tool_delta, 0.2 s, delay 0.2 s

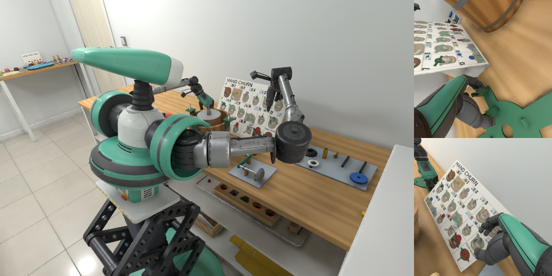R 248 448 987, -12 99 12, 29 -7 95, 36, tips 15 21 124, 24 72 125, 6 73 125, -10 40 66, -21 40 59. L -56 630 1354, 4 95 32, -71 -20 67, 69, tips 15 -6 126, 23 -90 126, 6 -90 126, -10 -40 65, -21 -39 59. Base. Camera 669, -5 52 86, 100 9 0

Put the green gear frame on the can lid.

R500500500500500500501t500500500i500500500m500500500l499500500 L500500500500500500499t500500499i500503500m500506500r500500501l500500501 B500500500
